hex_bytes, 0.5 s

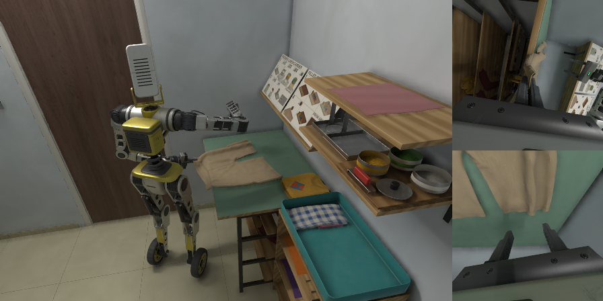R 76 864 1677, 35 91 20, -49 0 87, 61. L -269 1034 1544, 88 24 40, 24 -97 5, 3. Base. Camera 1826, -3 53 85, 100 5 0

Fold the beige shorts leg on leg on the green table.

7E979D8088147FF82D72A7E280F8347FF7D480CF477E880084A
